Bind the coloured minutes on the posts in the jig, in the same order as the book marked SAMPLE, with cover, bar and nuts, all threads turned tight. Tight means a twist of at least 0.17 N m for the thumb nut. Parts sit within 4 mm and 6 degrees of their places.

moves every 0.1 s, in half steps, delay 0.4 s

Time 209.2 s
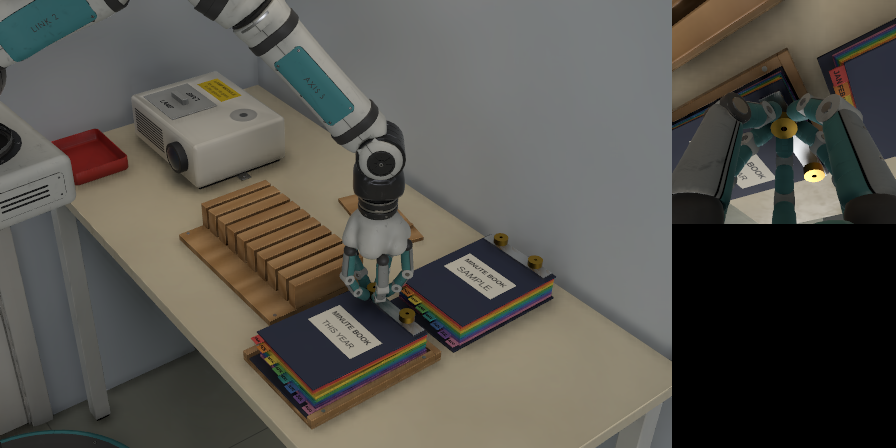C534 R519733548500600500564500423019t500482646i517495646m511514646r490514645l483495646e446598548

R498496500500606500500t500506497i489502495m494494496r504493497l512501494
R498496500500606498500t500505497i491502495m495495496r503495497l511500494
R498496500498606498500t500504498i492501496m496496498r503496498l509500496
R498496500500606500500m496497498r502497498
R498496500500606500500l509500496
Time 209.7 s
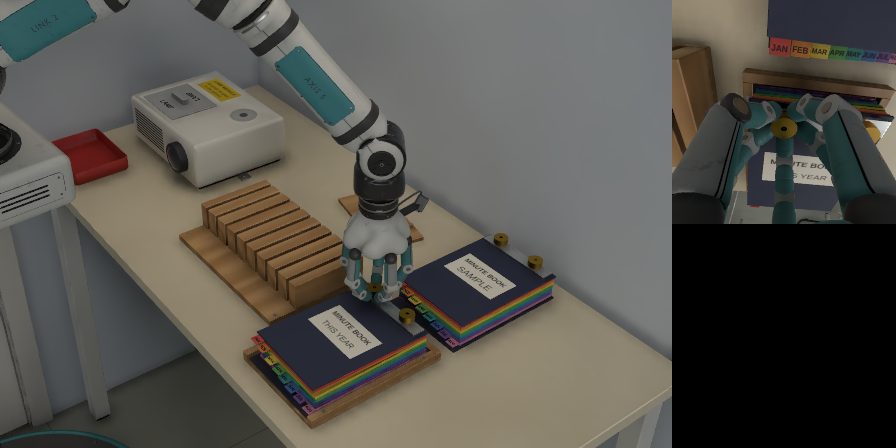C534 R518733548499600500472500404019t500483646i517495646m511514646r490514646l483495646e446598548

R498496500500578500500t500502499i496501498m498498499r501498499l504500498
R498494500500534500500t500500499i500501500m500500499r500499500l501500500
Rt500499500i501500500r499500500l499500500
Rm500501500r500501500
R498496500500474500500t500499500i501499499m500501500r500501499l499499499
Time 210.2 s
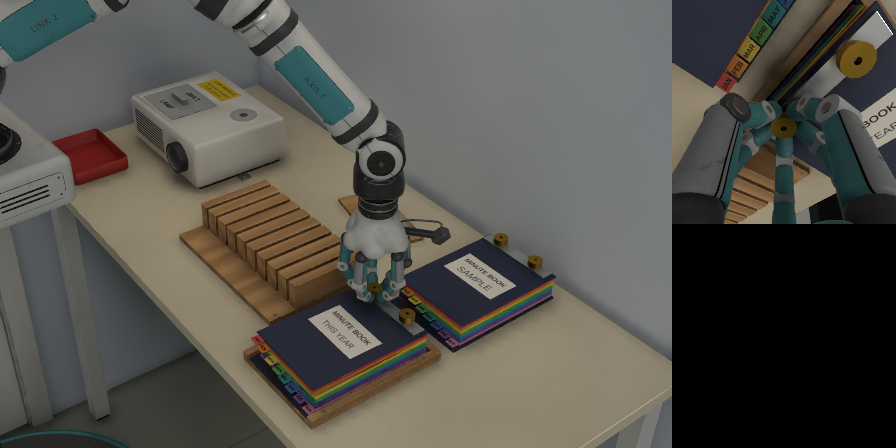C534 R518733548500600500408500462020t500482646i517495646m511515646r490515646l482495646e446598548

R498496500500432500500t500498500i501499500m501501500r499501500
R496498500500404500500t500496500i504498500m503503500r497504500l496498500
R496498500500394500500t500496500r497504500
R498498500500394500500r498503500
R498498500500394500500t500498500i502499500m501502500
